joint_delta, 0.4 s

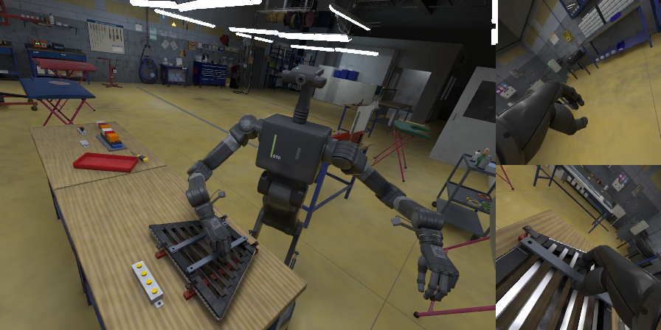R joints 34 29 -39 96 70 -70 -38, 444 -69 922, 2 12 -99, 26 96 12, 17, tips 14 34 125, 22 67 127, 3 65 126, -10 40 66, -22 39 59. L joints -42 47 54 118 57 -48 8, 332 565 1043, 36 9 -93, -90 -24 -37, 23, tips 16 -28 125, 24 -65 126, 6 -65 125, -10 -40 66, -22 -39 60. Torso joints 392. Base. Camera 1014 218 1587, -84 -35 -43, -44 88 15

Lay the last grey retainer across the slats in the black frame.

R493497496490496510490485t500509498i500497499m500495498r500500499l501500500 L500500500500500500500499t500501500i500500500m500500500l500500500 B500500500
